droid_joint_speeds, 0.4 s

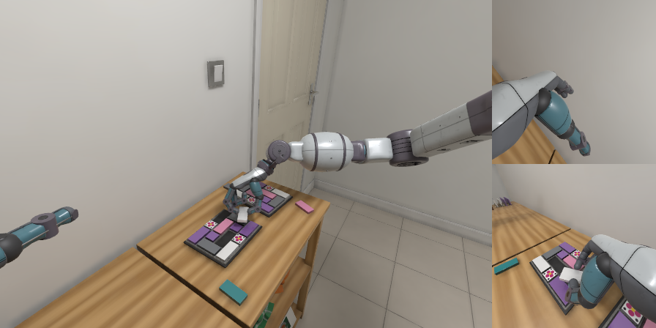R joints 33 48 -26 93 81 -50 4, 667 -275 54, -15 53 -84, 97 26 0, 14, tips 25 33 134, 26 80 135, 9 56 79. L joints 39 22 2 102 63 -50 58, 814 227 384, 36 -93 -9, -93 -37 8, 119, tips 21 13 152, 30 -130 154, 6 -130 154. Torso joints 525. Camera 455 361 596, 27 -85 -46, -95 -31 2

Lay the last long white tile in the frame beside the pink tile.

[0.01, -0.11, 0.00, 0.03, -0.78, 0.22, 1.00, 1.00, 0.000, 0.000, 0.000, 0.000, 0.000, 0.000, 0.000, 0.000, 0.000, 0.00, 0.00, 0.00, 0.00, 0.00, 0.00, 0.00, 0.00, 0.000, 0.000, 0.000, 0.000, 0.000, 0.000, 0.000, 0.000, 0.000, 0.000]
